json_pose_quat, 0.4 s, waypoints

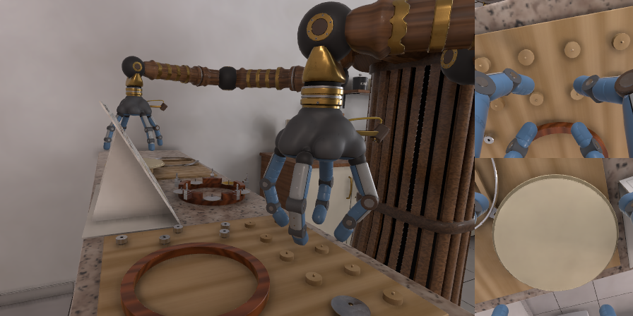R 800 -485 992, 0 0 -100, 89 45 0, 195, tips 0 -110 179, 109 0 179, 0 109 179, -109 0 179. L 585 316 954, 0 -1 -100, -58 81 -1, 72, tips 0 46 179, 45 0 179, 0 -46 179, -46 0 179. Base. Camera 864 655 1121, -39 -91 -16, -92 39 3
{"right": {"position": [0.800, -0.485, 0.992], "rotation": [0.000, 0.526, 0.851, -0.001], "gripper": 0.195, "thumb": [0.000, -0.110, 0.179], "index": [0.109, 0.000, 0.179], "middle": [0.000, 0.109, 0.179], "ring": [-0.109, 0.000, 0.179]}, "left": {"position": [0.585, 0.316, 0.954], "rotation": [0.002, 0.304, -0.953, 0.004], "gripper": 0.072, "thumb": [0.000, 0.046, 0.179], "index": [0.045, 0.000, 0.179], "middle": [0.000, -0.046, 0.179], "ring": [-0.046, 0.000, 0.179]}, "base": [0.000, 0.000, 0.000]}

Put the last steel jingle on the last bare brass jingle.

{"right": {"position": [0.800, -0.484, 0.992]}, "left": {"position": [0.603, 0.427, 0.929], "rotation": [0.002, 0.381, -0.925, 0.002], "index": [0.046, 0.000, 0.178], "middle": [0.000, -0.046, 0.178]}}
